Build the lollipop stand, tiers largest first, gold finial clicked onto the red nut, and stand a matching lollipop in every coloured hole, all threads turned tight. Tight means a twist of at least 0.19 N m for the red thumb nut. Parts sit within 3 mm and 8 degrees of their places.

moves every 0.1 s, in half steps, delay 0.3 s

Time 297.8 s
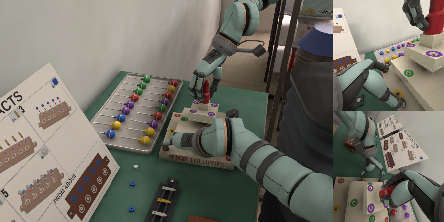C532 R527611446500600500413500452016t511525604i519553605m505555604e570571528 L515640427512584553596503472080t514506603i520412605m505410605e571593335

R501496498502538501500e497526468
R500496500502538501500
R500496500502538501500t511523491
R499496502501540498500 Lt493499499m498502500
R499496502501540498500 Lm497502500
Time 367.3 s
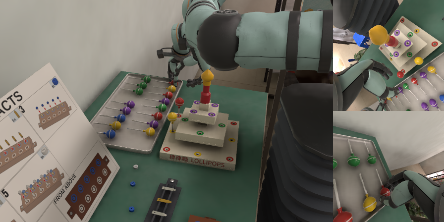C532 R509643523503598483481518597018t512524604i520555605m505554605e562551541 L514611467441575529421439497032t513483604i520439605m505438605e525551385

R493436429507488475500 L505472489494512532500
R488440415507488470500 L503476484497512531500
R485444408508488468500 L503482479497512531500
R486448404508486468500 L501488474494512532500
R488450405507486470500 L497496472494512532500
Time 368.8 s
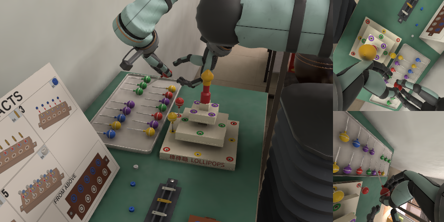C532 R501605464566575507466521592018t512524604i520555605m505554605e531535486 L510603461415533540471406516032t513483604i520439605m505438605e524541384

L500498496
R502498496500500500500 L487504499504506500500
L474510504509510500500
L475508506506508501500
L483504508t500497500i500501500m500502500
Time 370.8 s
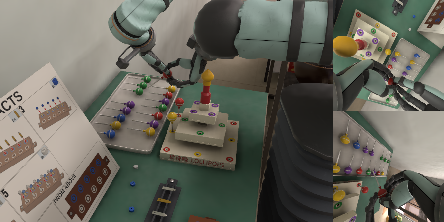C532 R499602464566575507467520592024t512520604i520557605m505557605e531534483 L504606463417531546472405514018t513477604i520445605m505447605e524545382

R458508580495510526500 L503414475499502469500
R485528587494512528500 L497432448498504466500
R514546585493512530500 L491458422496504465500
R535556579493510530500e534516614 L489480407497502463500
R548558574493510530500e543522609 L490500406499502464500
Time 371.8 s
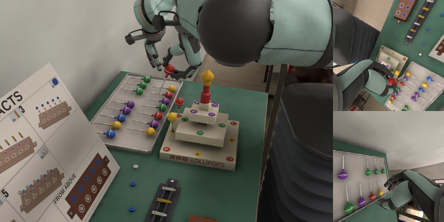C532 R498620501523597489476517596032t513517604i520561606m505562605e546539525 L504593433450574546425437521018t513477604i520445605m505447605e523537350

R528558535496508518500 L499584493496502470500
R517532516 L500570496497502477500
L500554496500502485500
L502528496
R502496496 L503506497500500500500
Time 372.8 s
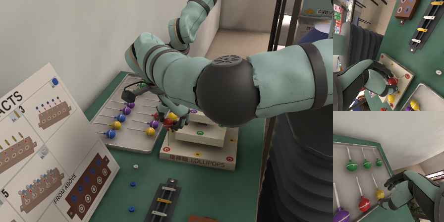C532 R507636513503598482481518596032t513517604i520561606m505562605e557546537 L504621429479587545409465524018t513477605i520445605m505447605e523557354

hold
hold
Lt500487496
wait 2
R505510498502498501500 L501502498505500504500
R507524499 L500506496507500510500
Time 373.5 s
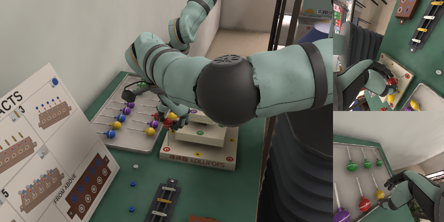C532 R507636513503598482481518596032t513517604i520561606m505562605e557546537 L504620429479587545409465524018t513476604i520445605m505447605e523557354

R505526498502498501500 L502510496506500507500
R503520497t500503500i500496500m500497500 L502514496
R501512498t500508500i500494500m500492500 L501516498
R501504498t500505500i500494499 L503516499
R503500499t500504500i500494500 L503510499
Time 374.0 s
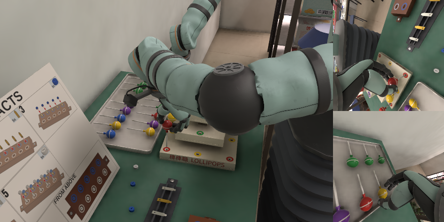C532 R507642513503599483479517596031t513517604i520561606m505562605e556549536 L503623429475584548411461523018t513476604i520445605m505447605e524559352

Rt501500500i500499500m501500500
Rt501506499i499497499m500499499 L503496499499500502500
Rt501511497i499495498m500496498
Rt501513496i499494498m499495498
hold
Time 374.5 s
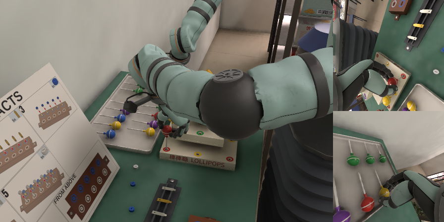C532 R507643513503599483479517596021t513521605i520555606m506555605e556551536 L503626429475584548411461523018t513476604i520445605m505447605e525561352

Rt501512497i499493498m500494498
hold
hold
hold
hold
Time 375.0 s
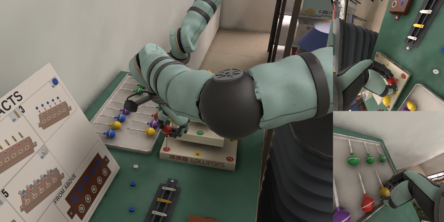C532 R507643513503599483479517596018t513524604i520555605m505554604e556551536 L503626429475584548411460523018t513476604i520445605m505447605e525561353

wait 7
R501468498502500496500 L503508497
R501436498503498493500 L503518497t500491498i500505499m500505498e500508504
R500412496505494485500 L501512498t500497499i500502499m500502499
R497400488504490476500 L501502498t500501500i500499500m500499500
R495396472507488470500 Lt500501500i499498500
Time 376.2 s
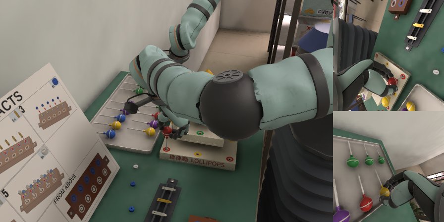C532 R507639513505599484479517596018t513524604i520555605m506554604e556549536 L503628429475584548411460523018t513476604i520445605m505447605e525562353

R493400453508488468500 L502494495t500501500i500498500m500498500
R489416432508486468500 L508474486500500504500t500502500i500497500m500497500
R489436412509486471500 L513452480500498509500t500505500i500495500m500494500
R489456398509488471500 L513438480498494519500t500504500i500496500
R487474391508488468500 L513434486496490529500m500496500
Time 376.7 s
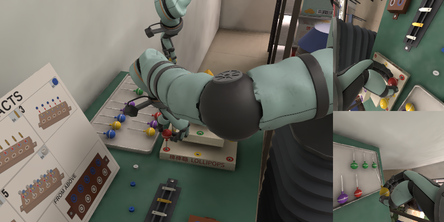C532 R506613506530595491474517595018t513524604i520555605m506554604e552534532 L503628428474584548411460523022t512479605i520443605m505445605e525562353

R488486389507488470500 L511434494496486533500
R489496392506488472500 L510432498498486534500
R491500404505490474500 L509432500498488534500
R494498421505492480500 L505434502496488533500
R498498455503494488500 L506434507495486535500
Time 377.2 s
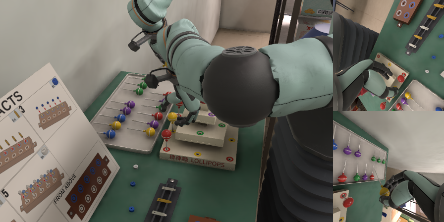C532 R503605475559581504467519592018t513524604i520555605m506554604e533530498 L506609424447574542424437515031t512483605i520439605m506438605e524546343

R501498487 L509436513495486535500
L512440527496488533500
L513444539496488533500
R503498503499500502500 L514456548495486535500
Rt500512497m500495499 L516468558496486533500
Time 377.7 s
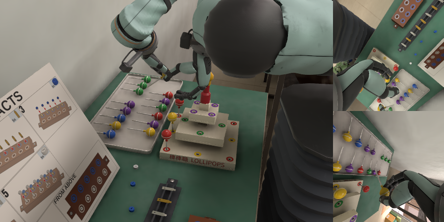C532 R502605464567574509465520592018t513524604i520555605m506554604e531533483 L506592426423555533445417510031t512483605i520439605m506438605e524534346

L520480573498490523500
L524492588498496514500
L525506597499498506500
L524524594
L517554569
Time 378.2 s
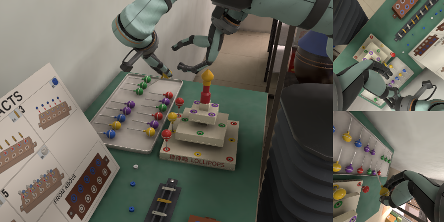C532 R502605464566575509465520591018t512524604i520555605m506554605e531533484 L510583442408533522468405508031t512483605i520439605m506438605e524522369

L509580539
L494580517
L481564507
L487536501
L497510497
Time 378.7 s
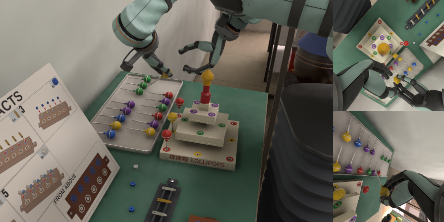C532 R502605464566575509465520591018t512524604i520555605m506554605e531533484 L514597461407531521470405508031t512483605i520439605m505438605e528531393

hold
hold
hold
L501498498
hold
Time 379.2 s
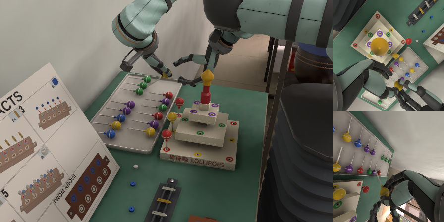C532 R502605464566575509465520591018t512524604i520555605m506554605e531533484 L511604462408531522470405508031t512483605i520439605m506438605e528538394

R502498501 L500500500
hold
hold
hold
L489502504498498504500
Rt502512496 L478506510497494507500
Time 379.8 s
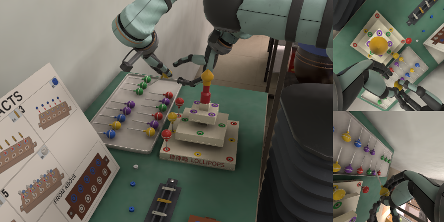C532 R502605464566575509465520591018t512524604i520555605m506554605e531533484 L510604462408531522470405508031t512483605i520439605m506438605e528539394

L477506507
L481504503t500496500i500501500m500503500
L488502501t500494500i500507500m500508500
L496498500t500494500i500509500m500505500
Lt500495500i500504500m500505500
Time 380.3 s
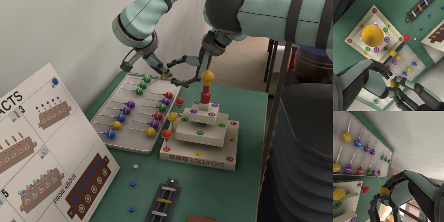C532 R502605465566575509465520591018t513524604i520555605m506554605e531533484 L505606464406529519473404509030t512482605i520439605m505439605e529541396

Lt500501500i500504500m500504500
Lt501496499i500501500m500502500
Rt501509498i499495499m499496498 L501498498t501490497i499503499m500503498
Rt500503500i500498500m500498500 Lt501485496i499505499m500504498
R503496499502502501500t500499500i500501500m500501500 Lt501487496i499505498
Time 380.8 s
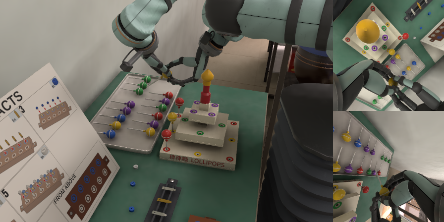C532 R502605464566575509465520591018t513524604i520555605m506554605e531533484 L505606464406529519473404509020t512479605i520446605m506446605e529541396

Rm500502500 Lt501491498i499505499
R499494497t499498500i500502500m500502500
R489480495t500498500i500502500m500503500
R478470499t500496500i500505500m500506500 L507496499
R481486518499504508500e501508518 L533488500
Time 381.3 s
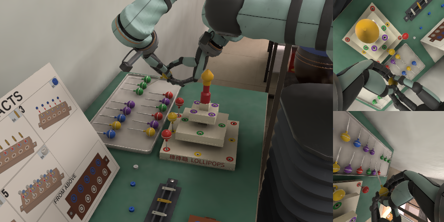C532 R501605464566575508466520592021t513522604i521556605m506556605e531533484 L504606464406529519473404509017t512476604i520445605m506446605e529541396

R493510541496508518500t500497500e503510556 L561482501
R506530560493512525500e508508580 L582488504500498500500
R515544568492514532500 L585494505501494498500t501490497i500506498
R519550570492514533500 L559496505507486490500t501488497i499507498m499505498
R518550567492516533500 L530496502514476484500
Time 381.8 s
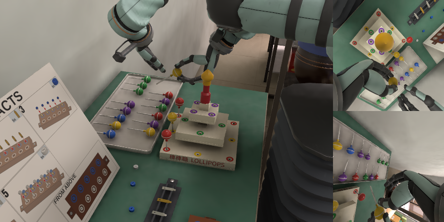C532 R497604470559580504468518593031t513518604i521562606m506562605e531533488 L513604464406529519473404509017t513476604i520445605m506446605e530539398

R518552563492516532500 L518498499515472481500t501490497i499506498
R518552563492514532500 L516500498515472481500t501492498i500505498m500503499
R518554563494514532500 L515500500514474482500
R519556561494514532500 L514500502514474482500
R517556549493514530500 L514502502515472481500i499505499
